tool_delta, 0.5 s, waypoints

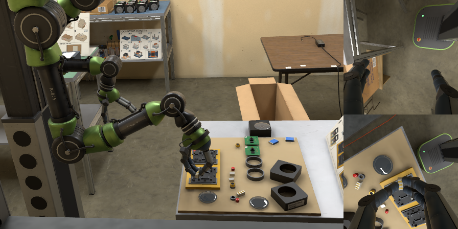R 35 754 1089, 0 100 -1, -88 1 47, 6, tips 0 -12 145, 12 11 146, -12 11 146. L -264 781 1537, 33 94 -4, -94 34 11, 126, tips 0 75 145, 12 -74 147, -12 -74 147. Base. Camera 1762, -3 45 89, 100 6 0

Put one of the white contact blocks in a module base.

R457534519500499456494t500511496i500490496m500490496 L500500500 B500500500
